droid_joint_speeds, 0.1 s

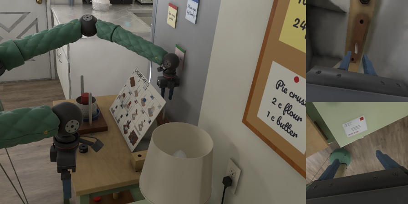R joints 21 115 -12 124 115 -85 26, 497 -548 303, 0 0 -100, 0 -100 0, 110. L joints 109 29 -117 73 -69 78 -42, 958 195 165, 0 0 -100, 99 17 0, 34. Torso joints 591. Base. Camera 564 -1276 968, 19 86 -48, 98 -17 9

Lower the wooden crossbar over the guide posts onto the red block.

[-0.02, 0.00, 0.01, -0.01, 0.00, 0.00, 0.00, 0.00, -0.09, -0.01, -0.01, 0.00, -0.05, -0.08, 0.01, 0.69, -0.001, 0.000, 0.000, 0.00]
